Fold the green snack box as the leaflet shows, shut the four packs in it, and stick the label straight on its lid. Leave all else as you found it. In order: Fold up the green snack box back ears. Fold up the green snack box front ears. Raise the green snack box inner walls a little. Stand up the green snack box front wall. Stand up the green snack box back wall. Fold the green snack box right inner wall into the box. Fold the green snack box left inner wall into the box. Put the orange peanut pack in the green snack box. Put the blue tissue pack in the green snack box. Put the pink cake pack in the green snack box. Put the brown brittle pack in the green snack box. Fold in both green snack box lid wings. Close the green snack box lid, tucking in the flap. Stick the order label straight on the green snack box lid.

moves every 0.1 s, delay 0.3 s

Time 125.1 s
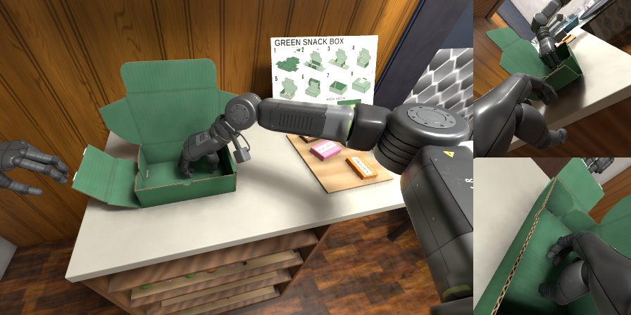C544 R480605348496599514401498485040t514519625i524576626m506571625r490540566l479539559e576549318 L400592324540591514415542470051t515486624i524420626m506421625r490460566l478460559e379585245 E486534

Rt500490502i500499501m500506502r500500502l500500502
Rr500500502l500500502 Lt500499500
Li500499500
Rt500492502r500500501l500500501
Rt500492501i501499501
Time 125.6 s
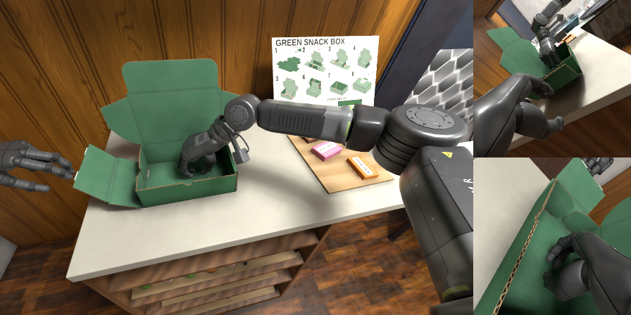C544 R479606347495599514401497485018t516536621i523571624m506565623r490540563l479539557e576550318 L400592324540591514415542470046t517466624i521405626m504405626r490460566l478460559e380585245 E486534

Rt500491501
Rt500491501i501499501
Rt500492501
hold
Rt500494501
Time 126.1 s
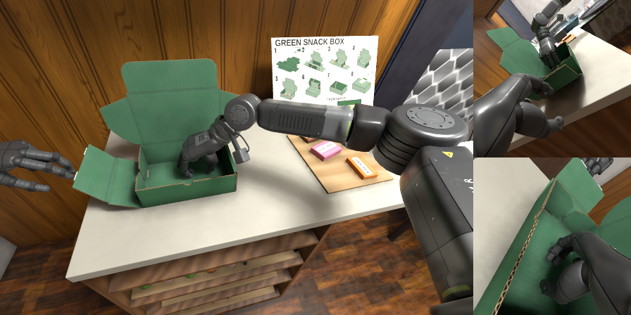C544 R479605348495599514401497485033t515524624i524572625m506571625r490540566l478539559e576550318 L400592324540591514415542470047t517466625i521404626m504404626r490460566l478460559e380585245 E486534

hold
Rt500495501i500498501
L502499501
Rt500496501
hold
Rt501498501 L501499500
Rt501499501i500498500
Ri500498499 L503499501
